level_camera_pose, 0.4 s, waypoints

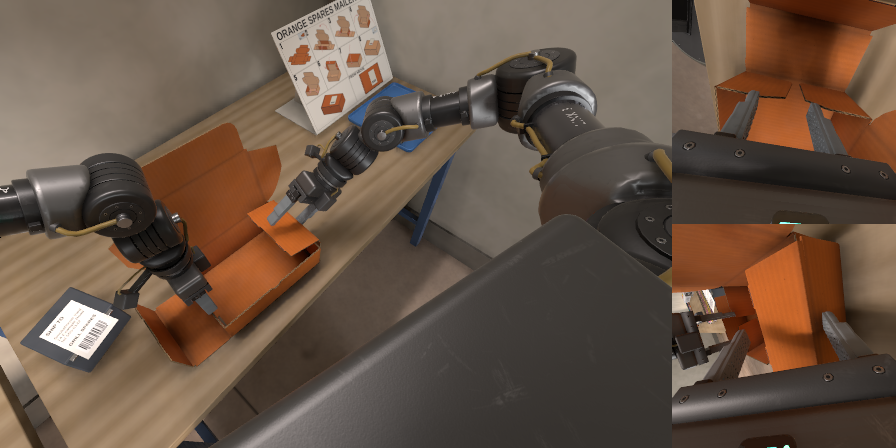R -105 577 417, -68 67 -31, 49 72 49, 87. L -260 596 248, 5 100 -6, -68 8 73, 57. Base. Camera 686, 0 82 57, 100 0 0
R474644354432567469549572549087 L435649312505600494432508573057 B500500500

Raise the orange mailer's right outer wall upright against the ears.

R475646355432567469549572549057 L435654311505600494432508573060
